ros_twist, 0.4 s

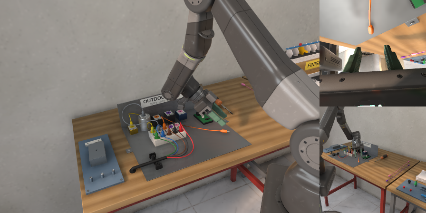R 349 -309 844, -70 -11 -71, 16 -99 1, 45. Base. Camera 168 496 1333, 43 -78 -46, -89 -44 -10

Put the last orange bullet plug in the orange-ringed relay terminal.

twist: {linear: {x: 0.000, y: 0.001, z: -0.033}, angular: {x: 0.00, y: 0.00, z: 0.00}}
gripper: {position: 0.019}
cmd_vel: {linear: {x: 0.000, y: 0.000}, angular: {z: 0.000}}
